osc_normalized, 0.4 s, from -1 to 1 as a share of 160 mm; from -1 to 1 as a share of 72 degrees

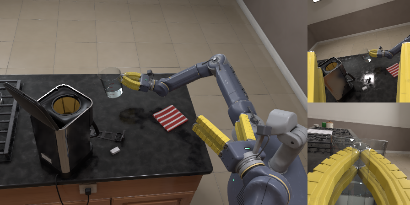R 580 -731 1075, 98 -4 17, -4 -100 0, 0. L 320 51 1651, 29 -95 -7, -94 -27 -18, 110. Camera 589 623 2285, -11 -69 -71, -99 2 12

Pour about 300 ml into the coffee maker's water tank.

[-0.002, 0.000, 0.085, -0.001, -0.011, 0.000, 1.00, 0.000, 0.000, 0.000, 0.000, 0.000, 0.000, -1.00]
